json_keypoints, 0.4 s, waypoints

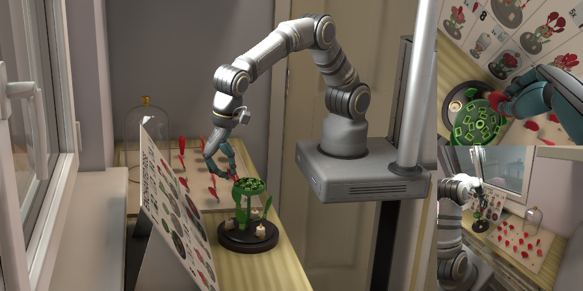R 441 291 175, -48 3 -88, 88 -2 -48, 3, tips 13 32 104, 18 48 105, 3 48 104. Base. Camera 626 1455 711, -13 -92 -37, -99 13 1
{"arm": {"points": [499.2, 288.1, 280.4, 431.1, 291.5, 180.9, 451.4, 290.9, 169.7], "thumb": [13.0, 32.0, 104.4], "index": [17.7, 47.8, 105.2], "middle": [3.0, 47.8, 104.4]}, "base": [0.0, 0.0, 0.000]}

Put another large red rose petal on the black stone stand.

{"arm": {"points": [519.7, 254.3, 296.2, 447.7, 257.2, 199.2, 471.8, 256.7, 185.3], "thumb": [13.0, 29.6, 104.4], "index": [17.7, 49.4, 105.2], "middle": [3.0, 49.7, 105.4]}, "base": [0.0, -0.1, 0.000]}
